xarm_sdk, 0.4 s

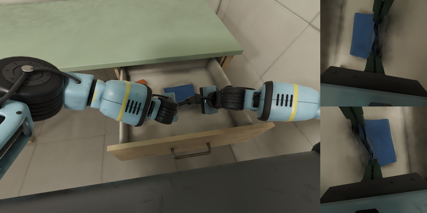R 548 -223 659, 56 29 -78, 81 0 59, 3. L 533 -117 661, 55 -31 -78, -82 -1 -57, 3. Base. Head -8 58. Camera 216 -10 1179, 52 -7 -85, -14 -99 0
right.set_servo_cartesian([547.6, -223.0, 659.4, 143.0, -13.4, 100.2])
right.set_gripper_position(25)
left.set_servo_cartesian([533.5, -116.9, 661.0, -143.7, -14.7, -100.1])
left.set_gripper_position(25)
base.move(0.0, 0.0, 0.0)
head.move(-8.0, 58.1)

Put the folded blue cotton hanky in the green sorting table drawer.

right.set_servo_cartesian([542.9, -222.7, 650.8, 144.9, -13.7, 99.7])
right.set_gripper_position(6)
left.set_servo_cartesian([528.9, -116.1, 652.5, -146.1, -14.9, -99.5])
left.set_gripper_position(14)
base.move(0.0, 0.1, 0.0)
head.move(-7.9, 58.0)
